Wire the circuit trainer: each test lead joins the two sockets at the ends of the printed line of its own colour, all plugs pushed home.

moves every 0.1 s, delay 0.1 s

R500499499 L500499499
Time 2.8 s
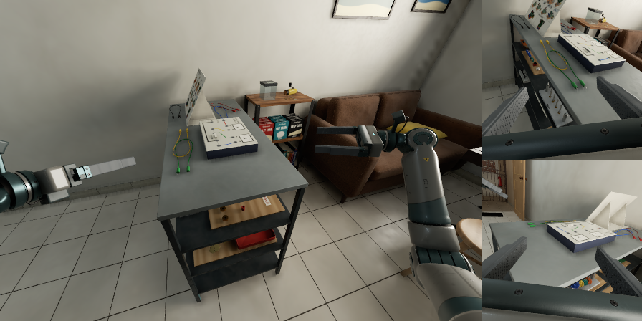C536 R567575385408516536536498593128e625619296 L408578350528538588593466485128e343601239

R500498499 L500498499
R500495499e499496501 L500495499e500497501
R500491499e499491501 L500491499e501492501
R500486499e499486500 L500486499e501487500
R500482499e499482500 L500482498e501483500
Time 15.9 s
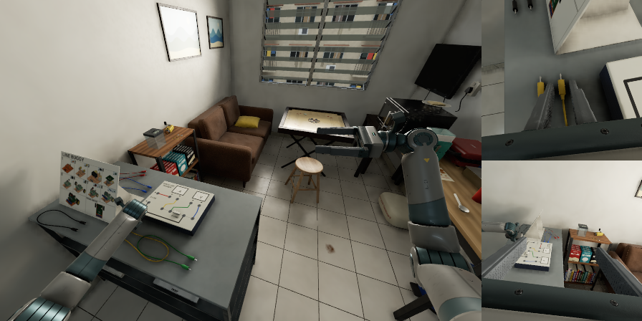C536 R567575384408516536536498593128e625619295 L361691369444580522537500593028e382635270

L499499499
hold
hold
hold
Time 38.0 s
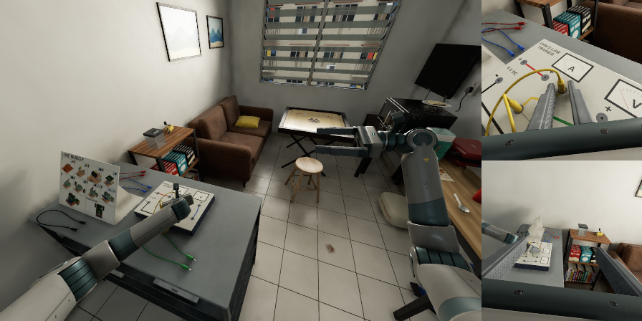C536 R567576384408517536536498593128e625619295 L414677407461557572588500547024e390627289

hold
hold
L499499500
hold
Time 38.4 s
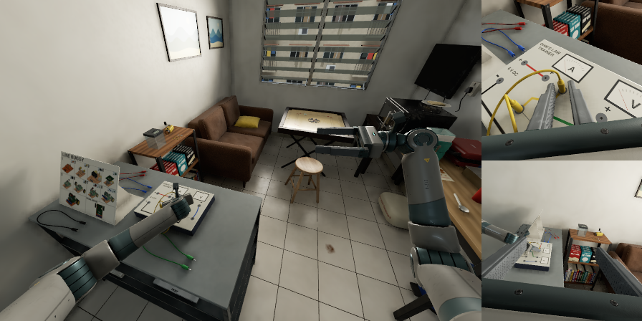C536 R567575384408516536536498593128e625619295 L414677407462558572588500547024e390627289

hold
L505490488500500500504
L510482477500500499500
L513479469498499496500
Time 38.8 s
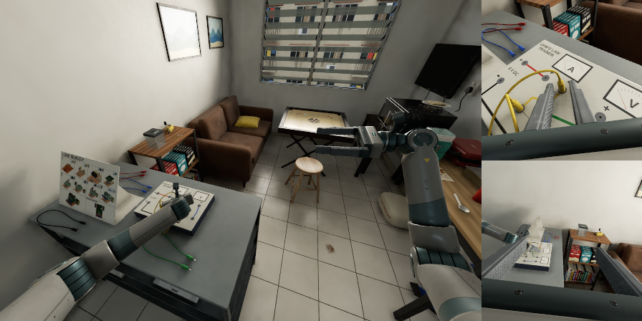C536 R567576384408516536536498593128e624619295 L415675405462558572588499547028e390627289

L512481468496499492500
L512484469494498486500
L512487469491498482500
L511490469490497480500
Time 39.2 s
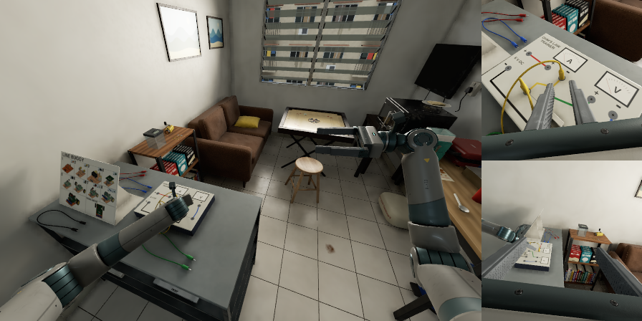C536 R567575384408516536536498593128e624620295 L420668393469567568587490549028e383626284

L512492468489497479500
L512493468488496479500
L512494467488496480500
L511496467487496481500
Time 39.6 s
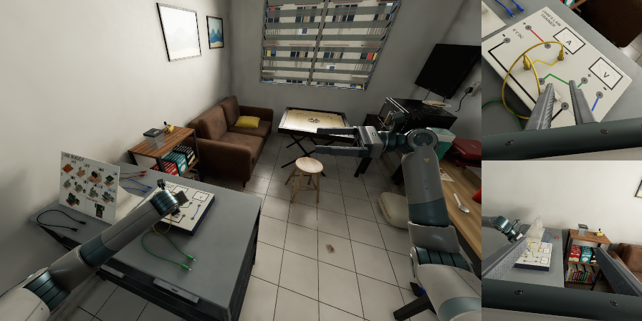C536 R567575384408516536536498593128e625620295 L424666383485581557580476555028e378625281

L511498467487495481500
L511498467486495481500
L511498467485495482500
L511498467485495483500
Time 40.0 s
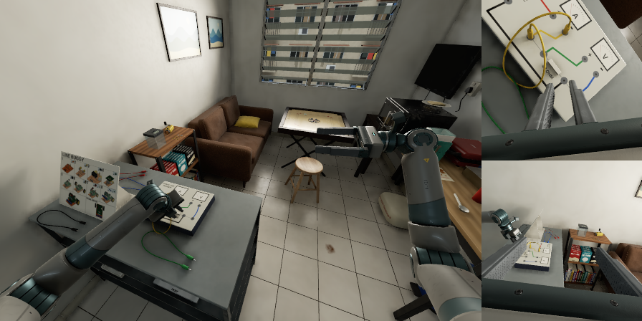C536 R567575384408516536536498593128e625620295 L428665371502591542570469564028e375624278

L511499467485494483500
L511500467484494483500e500505493
L511500468484494484500e501506494
L511501468483494485500e502506495
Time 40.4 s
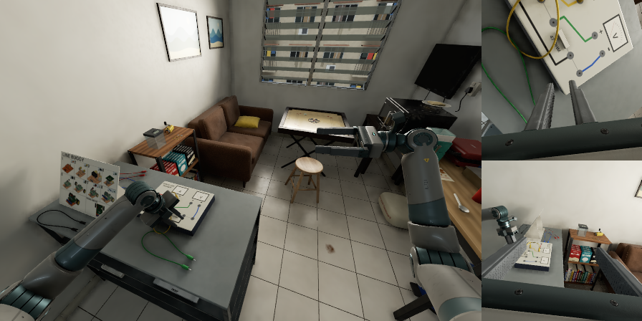C536 R567575384408516536536498593128e625620295 L432665361517595528560468573028e374625276

L512503468483494485500
L512505468482494486500
L513507469481494486500
L513510470481494487500
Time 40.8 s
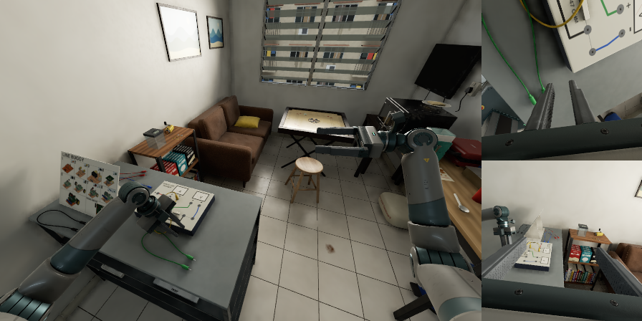C536 R567575384408516536536498593128e625619295 L436667350532594510549475583028e374627273

L513513472481495488500
L512517476480495488500
L511519480481495489500
L509519486483496491500
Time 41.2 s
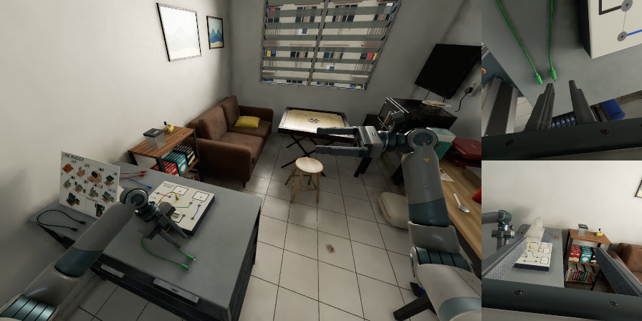C536 R567575384408516536536498593128e625619296 L441672342546588490540489591028e377630271

L508518490486497493500
L505512494
hold
hold
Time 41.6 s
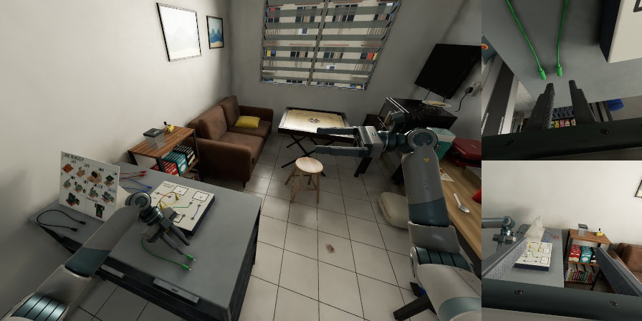C536 R567575384408516536536498593128e625619295 L444678338554582479537500593028e381633272

L500500499500500500500
hold
hold
L502508498500501500500
L504518496500503500500
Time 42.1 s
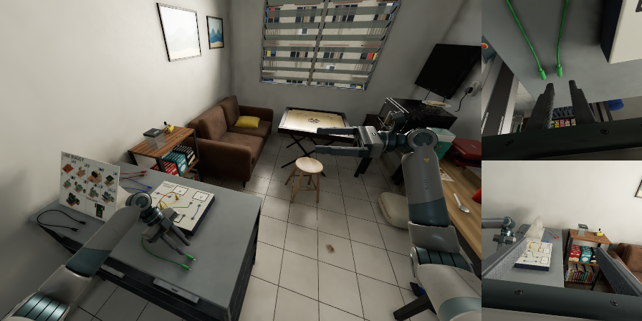C536 R567575384408516536536498593128e625619295 L444678338554582479537500593028e381633272

L505525494500504500500
L505526495501505500500
L503522496
L501518498
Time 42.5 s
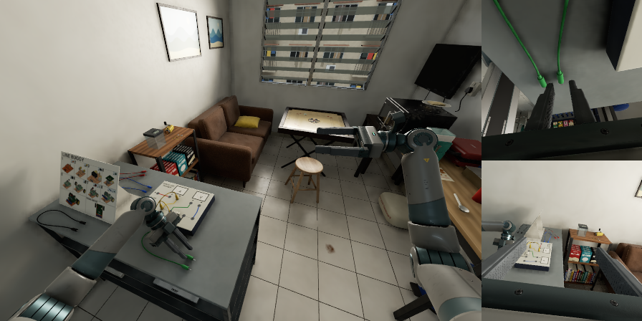C536 R567575384408516536536498593128e625619295 L446686337553582476541500591028e384636272

L500512499
L500507499
L500504499
hold
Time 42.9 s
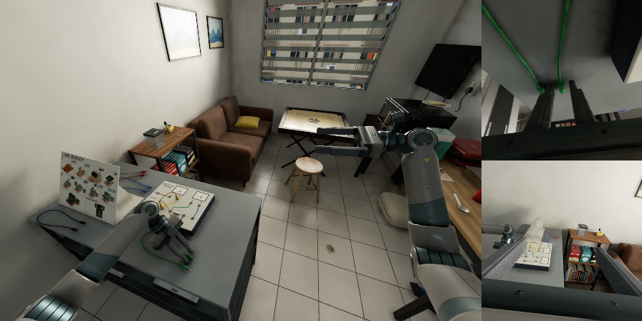C536 R567575384408516536536498593128e625619295 L446691337553582476542500591028e384636272

hold
L499500499500500500472
hold
hold
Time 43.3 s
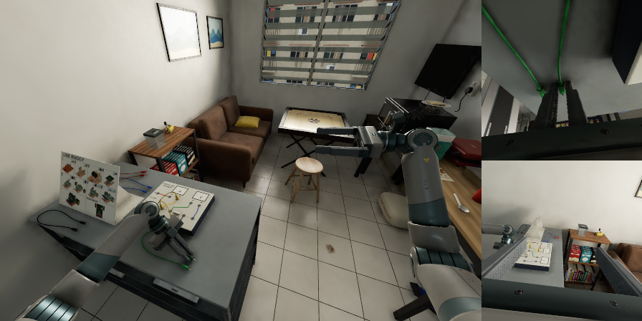C536 R567575384408516536536498593128e624619296 L446691337553582476542500591011e385636272

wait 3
L500491499
L500481499
L500467500504501501500
L499457499508501504500e490492500
